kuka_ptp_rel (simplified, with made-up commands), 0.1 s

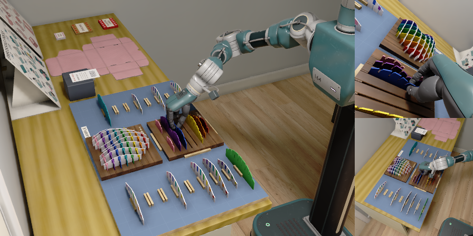R joints 40 55 -50 119 30 -76 58, 537 -194 70, 10 -1 -100, 99 -7 10, 0, tips 15 39 125, 16 56 126, 6 45 63, -10 43 55, -22 41 51. Torso joints 658. Camera 956 889 947, -29 -75 -59, -93 37 -1

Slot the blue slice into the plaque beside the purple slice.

GRIP(3.8)
SET_thumb({thumb_x 0.0, thumb_y -1.3, thumb_z 0.0})
SET_middle({middle_x 0.0, middle_y -0.5, middle_z 2.1})
SET_ring({ring_x 0.0, ring_y -0.6, ring_z 1.6})
SET_little({little_x -0.2, little_y -0.5, little_z 1.5})
